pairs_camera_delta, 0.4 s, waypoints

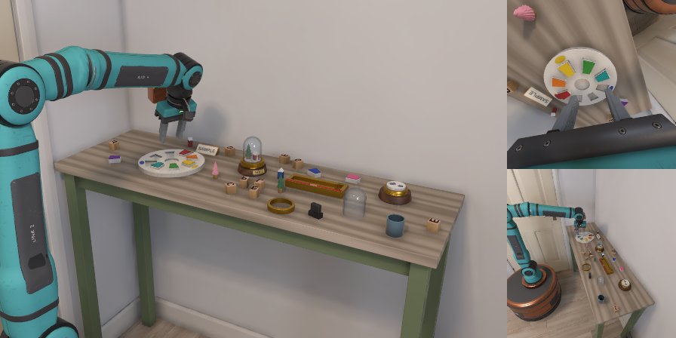R -247 -98 1663, -25 76 60, -75 24 -61, 49. Camera 662, 1 -92 -38

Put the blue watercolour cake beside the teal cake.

position x=+137 y=-18 z=-16 rotation rx=+1.3 ry=+28.7 rz=+12.1
